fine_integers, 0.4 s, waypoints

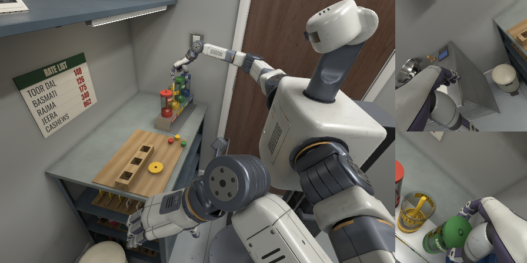R 528 -664 1100, -1 1 -100, 100 -8 -1, 58, tips 14 9 124, 23 81 126, 8 82 125, -10 43 56, -22 42 51. L 400 310 1185, 0 0 -100, -100 0 0, 96, tips 15 12 123, 21 -106 124, 4 -106 125, -13 -107 122, -28 -104 102. Base. Camera 350 499 1589, 2 -79 -61, -99 -9 7
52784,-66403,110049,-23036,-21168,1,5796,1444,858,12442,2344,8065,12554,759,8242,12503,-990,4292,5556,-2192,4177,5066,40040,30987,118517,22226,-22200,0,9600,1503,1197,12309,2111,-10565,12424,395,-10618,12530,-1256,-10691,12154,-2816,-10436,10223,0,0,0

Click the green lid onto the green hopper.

52748,-66286,109834,-23238,-21354,9,4288,1644,4258,11842,2259,6376,12228,559,6742,12203,-1011,4232,5611,-2125,4098,5146,39993,31011,118496,22226,-22199,4,9600,1502,1195,12310,2112,-10563,12425,395,-10616,12531,-1257,-10692,12153,-2817,-10435,10223,-6,-9,-2
